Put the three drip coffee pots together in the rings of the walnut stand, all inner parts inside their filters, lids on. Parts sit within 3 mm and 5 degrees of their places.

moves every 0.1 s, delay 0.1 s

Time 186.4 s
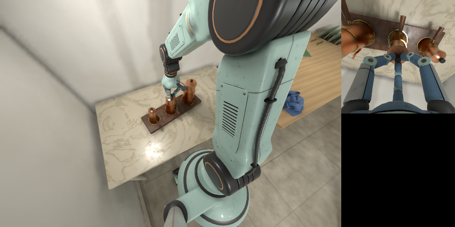C559 R497627354500600500404500472016t500483646i514508646m486508646e526511292

Rt500476500i522513500m478513500
hold
hold
hold
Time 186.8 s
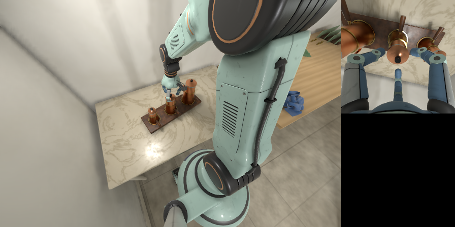C559 R497628354500600500404500472066t500458647i535520646m465521646e526511292

hold
hold
R500494500
R500483500
R500471500
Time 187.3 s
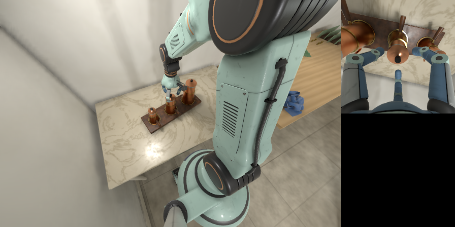C559 R497627354500600500404500472070t500457646i537521646m463522646e526510292

R500461500
R500460500
R500465500
R500476500
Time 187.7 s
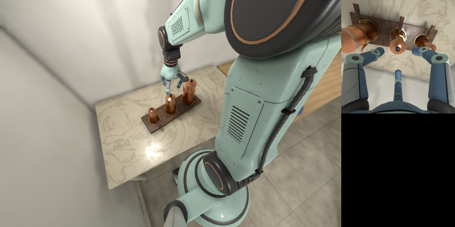C559 R497613354500600500404500472070t500457646i537521646m463522646e530507285

R500489500
hold
hold
hold
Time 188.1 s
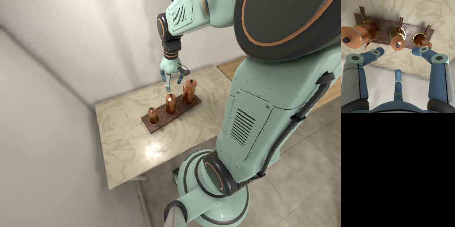C559 R497605354500600500404500472070t500457646i537521646m463522646e531506282

hold
hold
hold
hold
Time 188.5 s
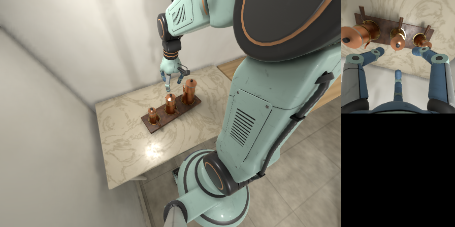C559 R497605354500600500404500472070t500457646i537521646m463522646e531506282

hold
hold
hold
hold
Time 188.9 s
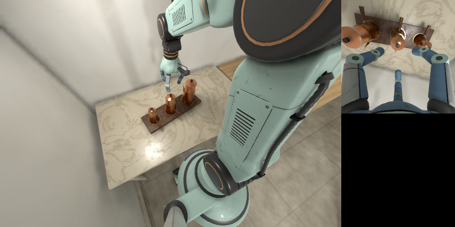C559 R497605354500600500404500472070t500457646i537521646m463522646e531506282

done
